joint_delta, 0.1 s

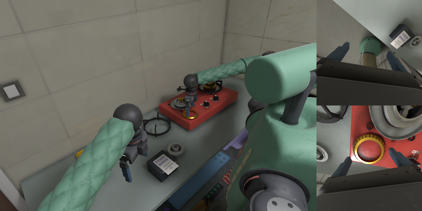R joints 67 96 -74 133 87 -83 37, 478 -515 129, 0 0 -100, 0 -100 0, 110. L joints 99 51 -78 138 107 -98 89, 486 146 319, 0 0 -100, 0 -100 0, 110. Torso joints 634. Base. Camera 193 521 863, 38 -75 -54, -91 -40 -7

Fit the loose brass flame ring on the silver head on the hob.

R483496487497480523502500 B500500500
